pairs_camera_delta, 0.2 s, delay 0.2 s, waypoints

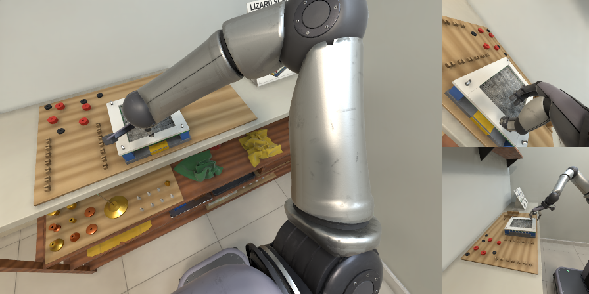R -207 -56 543, -5 49 87, -44 -79 42, 34, tips 13 16 104, 20 63 105, 5 63 105, -8 34 55. Base. Head -27 56. Camera 1415, 0 -56 -83

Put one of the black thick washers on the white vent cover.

position x=+0 y=+1 z=+1 rotation rx=+0.1 ry=-0.7 rz=-0.2 grip=+1 thumb thumb_x=+0 thumb_y=+0 thumb_z=+0 index index_x=+0 index_y=+0 index_z=+0 middle middle_x=+0 middle_y=+0 middle_z=+0 ring ring_x=+0 ring_y=+0 ring_z=+0 | base forward=+25 left=+46 turn_left=+0.0
